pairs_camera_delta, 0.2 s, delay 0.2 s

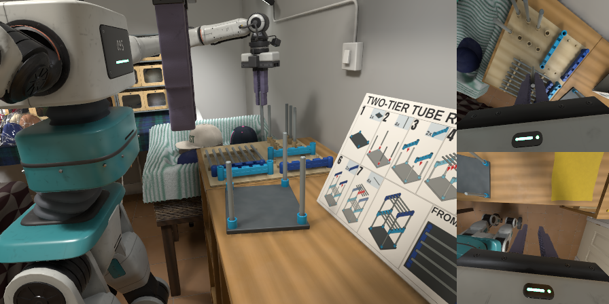R -49 -41 344, 6 95 32, 6 31 -95, 30. L 117 -179 1115, 7 94 33, 75 17 -64, 11. Base. Camera 406, -6 -95 -32

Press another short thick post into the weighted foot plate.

R: position x=+0 y=+0 z=+0 rotation rx=+0.0 ry=+0.0 rz=-0.1 | L: position x=-41 y=+45 z=-86 rotation rx=-1.1 ry=-6.7 rz=-1.7 grip=-11 | base forward=+0 left=+0 turn_left=+0.0
